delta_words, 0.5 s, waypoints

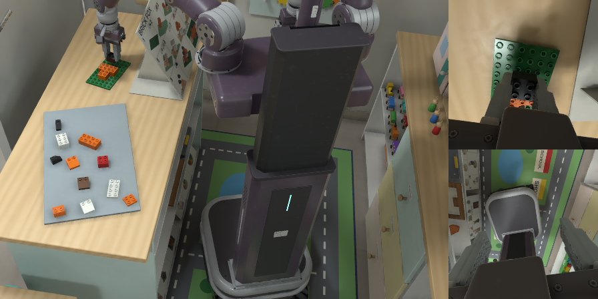R 297 1106 1478, 0 100 0, 98 0 18, 94. L -327 1229 1508, 0 100 1, 93 0 -36, 30. Base. Camera 2065, 5 75 66, 100 -6 0

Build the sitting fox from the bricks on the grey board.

R right 0 L left 1 down 17 near 2 tipaway 0 close 10 B500500500
